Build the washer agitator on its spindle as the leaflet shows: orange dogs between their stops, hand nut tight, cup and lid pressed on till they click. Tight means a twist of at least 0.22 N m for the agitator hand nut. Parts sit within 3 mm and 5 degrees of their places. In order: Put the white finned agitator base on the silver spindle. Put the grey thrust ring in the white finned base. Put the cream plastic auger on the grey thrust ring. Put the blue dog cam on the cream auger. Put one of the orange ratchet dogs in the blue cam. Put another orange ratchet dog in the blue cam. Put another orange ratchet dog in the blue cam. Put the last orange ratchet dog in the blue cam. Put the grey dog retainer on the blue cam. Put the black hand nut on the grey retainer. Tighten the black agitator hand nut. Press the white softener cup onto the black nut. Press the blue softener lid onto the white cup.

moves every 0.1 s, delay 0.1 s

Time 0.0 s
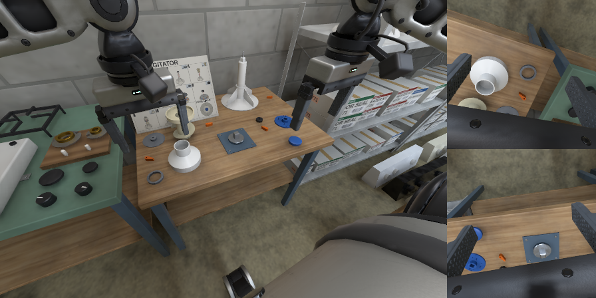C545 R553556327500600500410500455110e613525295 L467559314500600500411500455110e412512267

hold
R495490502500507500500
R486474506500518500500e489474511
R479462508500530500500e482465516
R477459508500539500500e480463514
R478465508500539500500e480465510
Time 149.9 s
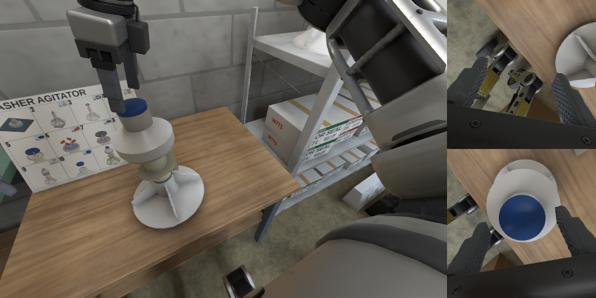C545 R457537321478597500493498600076e539500323 L418555272500600500545500589075e380506211

R555490501
R561501501e559507500
R563509500e562512496
R563513500e561518492
R563514500e559522487
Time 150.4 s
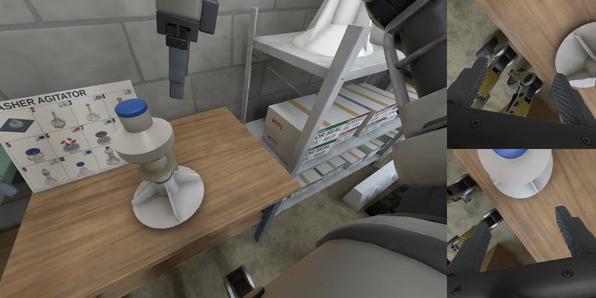C545 R482532321477597501493498600076e566502323 L418555272500600500545500589075e380507211

R561513500e556523482
R553509500e546521481
R542505500e534517483
R524503500e519509489
hold
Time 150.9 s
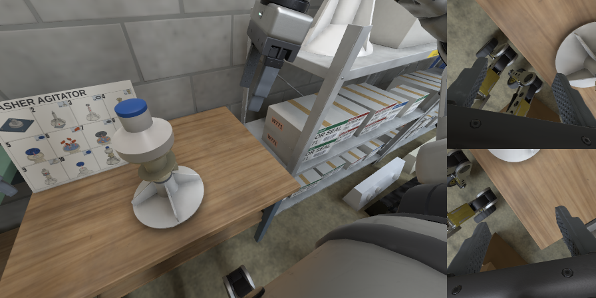C545 R515538321477597501493498600076e593513314 L418555272500600500545500589075e380507211

hold
hold
hold
hold
hold
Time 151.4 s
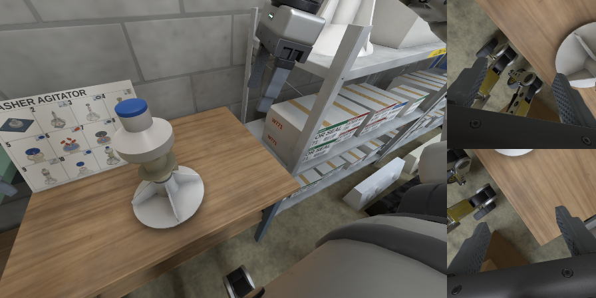C545 R517538321478597500493498600076e595513313 L418555272500600500545500589075e380506211

hold
hold
hold
hold
hold
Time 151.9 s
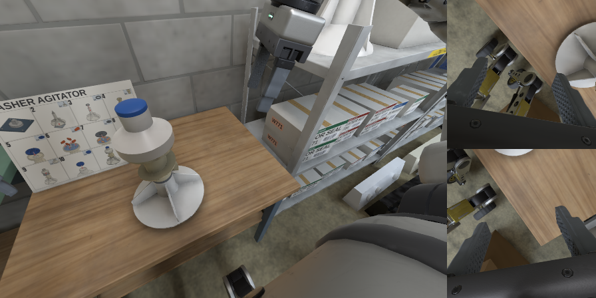C545 R517538321478597500493498600076e595513313 L418555272500600500545500589075e380506211

done
